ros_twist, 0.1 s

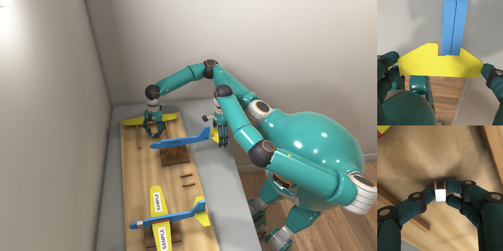R 447 -554 30, 14 10 -98, -63 78 -1, 12, tips 0 -14 144, 12 15 146, -12 14 146. L 233 -307 123, 0 0 -100, -35 -94 0, 106, tips 0 62 145, 12 -60 147, -12 -61 147. Base. Camera 825 348 1022, -39 -60 -70, -84 54 1

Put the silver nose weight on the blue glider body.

right_twist: {linear: {x: 0.000, y: 0.000, z: 0.000}, angular: {x: 0.00, y: 0.00, z: 0.00}}
right_gripper: {position: 0.000}
right_thumb: {thumb_x: 0.000, thumb_y: 0.037, thumb_z: -0.018}
right_index: {index_x: 0.000, index_y: -0.034, index_z: -0.004}
right_middle: {middle_x: 0.000, middle_y: -0.034, middle_z: -0.004}
left_twist: {linear: {x: 0.000, y: 0.000, z: 0.000}, angular: {x: 0.00, y: 0.00, z: 0.00}}
left_gripper: {position: 0.103}
left_thumb: {thumb_x: 0.000, thumb_y: 0.000, thumb_z: 0.000}
left_index: {index_x: 0.000, index_y: 0.000, index_z: 0.000}
left_middle: {middle_x: 0.000, middle_y: 0.000, middle_z: 0.000}
cmd_vel: {linear: {x: 0.000, y: 0.000}, angular: {z: 0.00}}
